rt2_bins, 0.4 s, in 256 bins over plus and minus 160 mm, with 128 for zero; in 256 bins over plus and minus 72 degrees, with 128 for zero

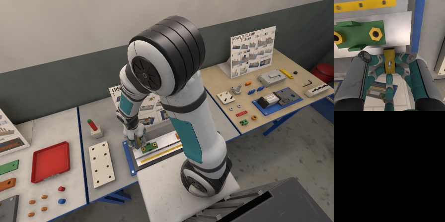R 378 175 67, 0 0 -100, 86 51 0, 36, tips 0 -29 145, 28 -6 146, 15 16 145, -17 23 145, -20 -7 146. Base. Head -23 55. Camera 6 159 818, 52 -23 -82, -40 -92 0

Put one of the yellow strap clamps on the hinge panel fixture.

0 126 125 150 128 128 129 193 128 127 128 129 127 128 129 129 128 127 129 129 126 128 128 128 128 128 128 128
